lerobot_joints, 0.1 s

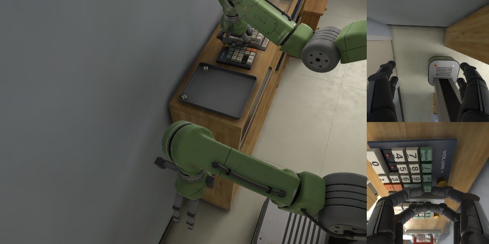R joints 11 9 28 75 110 136 109, 527 -366 40, 1 -32 -95, 100 3 0, 11, tips 18 -13 132, 18 14 132, -18 6 130, -18 -6 130. L joints 7 -32 71 74 118 150 -159, 419 242 63, 0 0 -100, 0 -100 0, 126, tips 18 74 147, 18 -74 147, -18 -74 147, -18 74 147. Torso joints 760. Base. Camera 284 452 749, 31 -48 -82, -90 -43 -9
{"right_j1.pos": 11.2, "right_j2.pos": 8.9, "right_j3.pos": 28.1, "right_j4.pos": 75.2, "right_j5.pos": 109.6, "right_j6.pos": 136.4, "right_j7.pos": 109.1, "right_grip.pos": 9, "right_thumb_x.pos": 18.3, "right_thumb_y.pos": -13.4, "right_thumb_z.pos": 131.6, "right_index_x.pos": 18.4, "right_index_y.pos": 13.8, "right_index_z.pos": 131.5, "right_middle_x.pos": -18.4, "right_middle_y.pos": 6.5, "right_middle_z.pos": 129.9, "right_ring_x.pos": -18.4, "right_ring_y.pos": -6.4, "right_ring_z.pos": 130.0, "left_j1.pos": 7.5, "left_j2.pos": -31.6, "left_j3.pos": 70.8, "left_j4.pos": 74.4, "left_j5.pos": 118.0, "left_j6.pos": 150.2, "left_j7.pos": -159.5, "left_grip.pos": 100, "left_thumb_x.pos": 18.4, "left_thumb_y.pos": 74.0, "left_thumb_z.pos": 146.6, "left_index_x.pos": 18.4, "left_index_y.pos": -74.1, "left_index_z.pos": 146.5, "left_middle_x.pos": -18.4, "left_middle_y.pos": -74.1, "left_middle_z.pos": 146.5, "left_ring_x.pos": -18.4, "left_ring_y.pos": 74.1, "left_ring_z.pos": 146.5, "t1.pos": 760.2, "forward.pos": 0.0, "left.pos": 0.0, "turn_left.pos": 0.0}

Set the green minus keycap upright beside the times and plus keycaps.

{"right_j1.pos": 11.2, "right_j2.pos": 8.9, "right_j3.pos": 27.5, "right_j4.pos": 75.3, "right_j5.pos": 110.2, "right_j6.pos": 135.6, "right_j7.pos": 109.9, "right_grip.pos": 0, "right_thumb_x.pos": 18.3, "right_thumb_y.pos": -9.8, "right_thumb_z.pos": 129.8, "right_index_x.pos": 18.4, "right_index_y.pos": 8.0, "right_index_z.pos": 128.9, "right_middle_x.pos": -18.4, "right_middle_y.pos": 3.7, "right_middle_z.pos": 128.6, "right_ring_x.pos": -18.4, "right_ring_y.pos": -3.7, "right_ring_z.pos": 128.7, "left_j1.pos": 7.5, "left_j2.pos": -31.6, "left_j3.pos": 70.8, "left_j4.pos": 74.4, "left_j5.pos": 118.0, "left_j6.pos": 150.2, "left_j7.pos": -159.5, "left_grip.pos": 100, "left_thumb_x.pos": 18.4, "left_thumb_y.pos": 74.0, "left_thumb_z.pos": 146.6, "left_index_x.pos": 18.4, "left_index_y.pos": -74.1, "left_index_z.pos": 146.5, "left_middle_x.pos": -18.4, "left_middle_y.pos": -74.1, "left_middle_z.pos": 146.5, "left_ring_x.pos": -18.4, "left_ring_y.pos": 74.1, "left_ring_z.pos": 146.5, "t1.pos": 760.2, "forward.pos": -0.1, "left.pos": 0.0, "turn_left.pos": 0.0}
